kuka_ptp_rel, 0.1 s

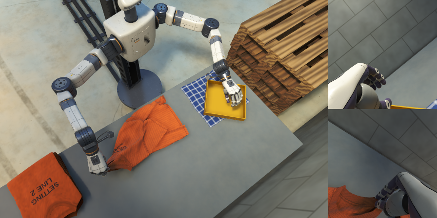R joints 125 76 -116 69 83 -60 17, 583 -654 978, 8 -4 -100, 91 -41 9, 0, tips 16 38 125, 22 52 126, 5 55 125, -12 47 122, -28 49 109. L joints 85 31 -82 75 40 -32 47, 794 97 951, 53 -20 -82, -77 29 -57, 32, tips 15 -23 124, 21 -71 125, 4 -71 125, -12 -71 122, -28 -73 109. Torso joints 553. Base. Camera 864 -555 2006, -28 29 -91, 70 71 2

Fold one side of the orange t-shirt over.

R: PTP_REL {A1 -1.32, A2 0.20, A3 0.04, A4 -1.44, A5 1.07, A6 1.19, A7 -1.31}
R: GRIP(0.0)
L: PTP_REL {A1 0.00, A2 -0.03, A3 -0.01, A4 -0.05, A5 0.02, A6 0.02, A7 -0.02}
L: GRIP(32.4)
